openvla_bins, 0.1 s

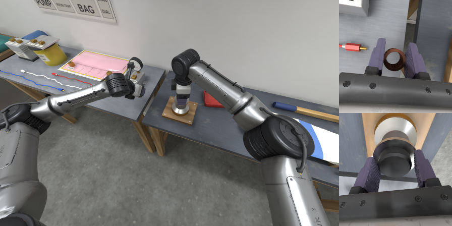R 55 -75 543, 0 53 85, -2 85 -53, 57. L -158 -118 618, 23 -8 97, 93 30 -19, 33. Base. Head 21 57. Camera 538, 0 -54 -84

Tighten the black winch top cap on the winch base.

128 128 128 128 107 94 156 128 128 128 128 128 128 0 128 128 128 128 128
